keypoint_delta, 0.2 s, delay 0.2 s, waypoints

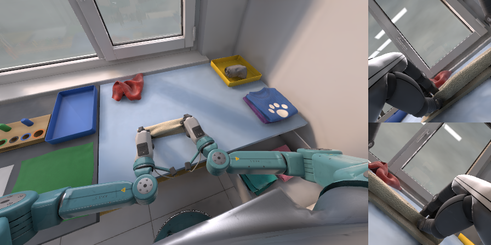R -3 466 328, -35 66 67, -26 -75 61, 0, tips 16 35 124, 21 50 126, 4 49 125. L -147 467 276, -17 67 72, 20 74 -64, 4, tips 15 -33 125, 20 -52 126, 3 -52 126. Base. Head -20 54. Camera 1204, 0 81 58, 100 0 0

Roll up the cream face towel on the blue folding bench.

R497490509512525473508523483t499500499i500507500m500510500 L497488510506519477506529475t501499499i501495500m501492499 B500500500 E503498
